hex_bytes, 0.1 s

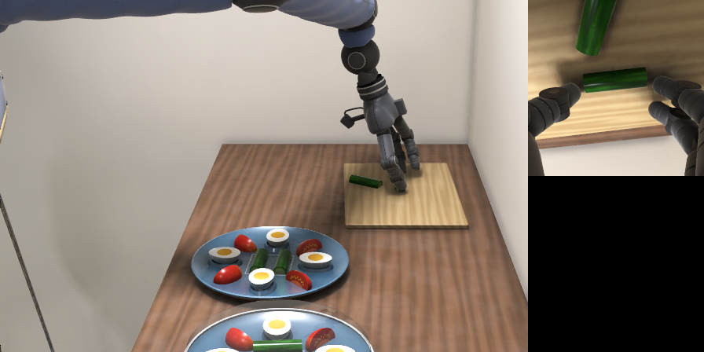R 270 641 1643, 34 94 -5, 30 -6 95, 77, tips 0 -50 177, 15 49 178, -15 49 178. Base. Camera 1529, -1 36 93, 100 3 0

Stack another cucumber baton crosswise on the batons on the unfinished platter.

80080080080080080093D80080F800800800800800800800800800800
